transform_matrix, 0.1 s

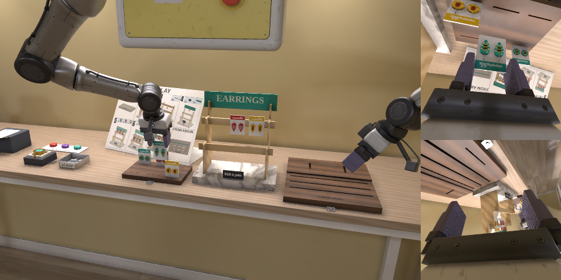R 240 -361 155, 26 52 -82, -89 45 0, 94. L 357 254 116, 33 0 -94, 2 100 0, 49. Base. Camera -703 -172 508, 92 21 -32, 23 -97 0
right matrix: -0.371 -0.893 0.256 0.240 -0.729 0.450 0.515 -0.361 -0.575 0.004 -0.818 0.155; gripper: 0.094
left matrix: -0.944 0.019 0.328 0.357 0.018 1.000 -0.004 0.254 -0.328 0.002 -0.945 0.116; gripper: 0.049
base: 0.000 0.000 0.000

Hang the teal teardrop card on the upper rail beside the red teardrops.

right matrix: -0.371 -0.893 0.256 0.240 -0.730 0.450 0.515 -0.361 -0.575 0.004 -0.818 0.155
left matrix: -0.943 0.015 0.331 0.365 0.015 1.000 -0.002 0.211 -0.331 0.003 -0.944 0.152; gripper: 0.045
